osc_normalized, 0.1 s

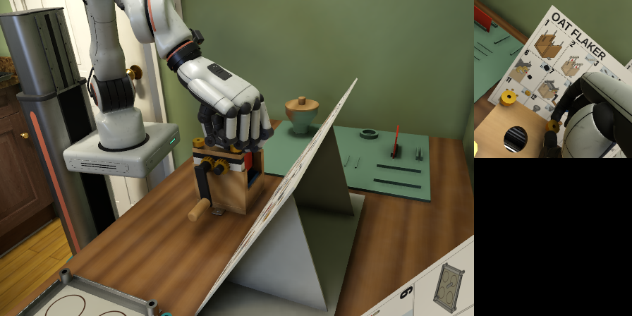R 574 -363 144, 0 0 -100, 99 -15 0, 8, tips 25 44 154, 26 84 157, 9 62 99, -14 57 89, -30 56 80. Base. Camera 763 -972 463, -26 85 -46, 96 27 -6

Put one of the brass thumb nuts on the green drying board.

[0.000, 0.000, 0.023, 0.000, 0.000, 0.000, 1.00, 0.000, 0.000, 0.000, 0.000, 0.000, 0.000, 0.000, 0.000, -0.008, 0.000, 0.003, -0.007, -0.001, 0.003, -0.009, 0.000, 0.000, 0.000]
